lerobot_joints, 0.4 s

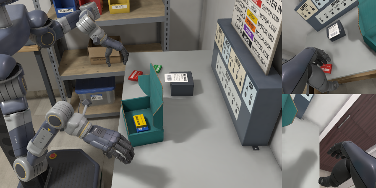R joints 68 31 -40 123 23 -86 7, 463 -394 933, 33 -11 -94, 89 -29 34, 70, tips 15 4 124, 21 89 125, 4 89 126, -12 90 122, -28 92 108. L joints 43 96 -74 121 66 -100 86, 432 141 974, 0 0 -100, -98 -22 0, 59, tips 15 -9 125, 21 -83 126, 4 -84 125, -13 -85 122, -28 -87 109. Torso joints 485. Base. Camera 549 -954 1614, -1 79 -61, 100 -2 -4
{"right_j1.pos": 68.4, "right_j2.pos": 30.9, "right_j3.pos": -39.8, "right_j4.pos": 122.6, "right_j5.pos": 22.5, "right_j6.pos": -86.2, "right_j7.pos": 7.2, "right_grip.pos": 73, "right_thumb_x.pos": 15.3, "right_thumb_y.pos": 4.2, "right_thumb_z.pos": 124.4, "right_index_x.pos": 21.4, "right_index_y.pos": 88.7, "right_index_z.pos": 125.5, "right_middle_x.pos": 4.2, "right_middle_y.pos": 89.2, "right_middle_z.pos": 125.5, "right_ring_x.pos": -12.4, "right_ring_y.pos": 90.0, "right_ring_z.pos": 121.7, "right_little_x.pos": -27.5, "right_little_y.pos": 91.5, "right_little_z.pos": 108.4, "left_j1.pos": 42.7, "left_j2.pos": 96.0, "left_j3.pos": -74.0, "left_j4.pos": 120.9, "left_j5.pos": 66.0, "left_j6.pos": -100.1, "left_j7.pos": 86.2, "left_grip.pos": 62, "left_thumb_x.pos": 15.3, "left_thumb_y.pos": -9.4, "left_thumb_z.pos": 124.5, "left_index_x.pos": 21.1, "left_index_y.pos": -83.4, "left_index_z.pos": 125.7, "left_middle_x.pos": 3.9, "left_middle_y.pos": -83.9, "left_middle_z.pos": 125.4, "left_ring_x.pos": -12.5, "left_ring_y.pos": -84.8, "left_ring_z.pos": 121.9, "left_little_x.pos": -27.6, "left_little_y.pos": -86.7, "left_little_z.pos": 109.2, "t1.pos": 485.5, "forward.pos": 0.0, "left.pos": 0.0, "turn_left.pos": 0.0}

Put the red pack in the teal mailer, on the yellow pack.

{"right_j1.pos": 68.3, "right_j2.pos": 30.9, "right_j3.pos": -39.9, "right_j4.pos": 122.6, "right_j5.pos": 22.3, "right_j6.pos": -86.2, "right_j7.pos": 7.3, "right_grip.pos": 72, "right_thumb_x.pos": 15.3, "right_thumb_y.pos": 4.0, "right_thumb_z.pos": 124.3, "right_index_x.pos": 21.5, "right_index_y.pos": 88.8, "right_index_z.pos": 125.5, "right_middle_x.pos": 4.2, "right_middle_y.pos": 89.4, "right_middle_z.pos": 125.5, "right_ring_x.pos": -12.4, "right_ring_y.pos": 89.8, "right_ring_z.pos": 121.7, "right_little_x.pos": -27.6, "right_little_y.pos": 91.4, "right_little_z.pos": 108.4, "left_j1.pos": 42.9, "left_j2.pos": 95.9, "left_j3.pos": -74.0, "left_j4.pos": 120.9, "left_j5.pos": 65.9, "left_j6.pos": -99.9, "left_j7.pos": 86.0, "left_grip.pos": 62, "left_thumb_x.pos": 14.9, "left_thumb_y.pos": -8.7, "left_thumb_z.pos": 124.5, "left_index_x.pos": 21.0, "left_index_y.pos": -83.6, "left_index_z.pos": 125.7, "left_middle_x.pos": 4.0, "left_middle_y.pos": -83.7, "left_middle_z.pos": 125.4, "left_ring_x.pos": -12.5, "left_ring_y.pos": -84.5, "left_ring_z.pos": 121.8, "left_little_x.pos": -27.7, "left_little_y.pos": -87.1, "left_little_z.pos": 109.4, "t1.pos": 485.5, "forward.pos": -5.4, "left.pos": -90.3, "turn_left.pos": 10.8}
